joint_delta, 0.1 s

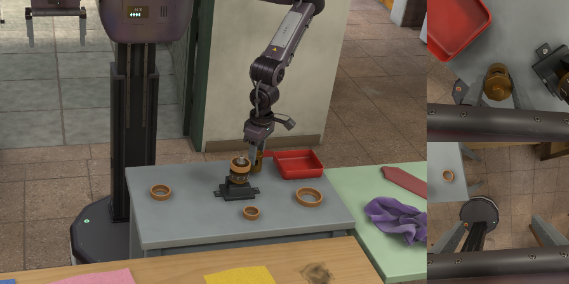R joints -17 146 33 100 -82 52 130, 448 -283 439, 0 0 -100, 0 -100 0, 110. L joints 99 49 -127 99 -60 2 3, 467 274 57, 0 0 -100, 70 -71 0, 42. Torso joints 804. Base. Camera 1930 -336 1094, -80 26 -53, 26 96 8

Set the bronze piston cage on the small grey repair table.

R502500500500499501499500 L466504526489498483491490 B500500500
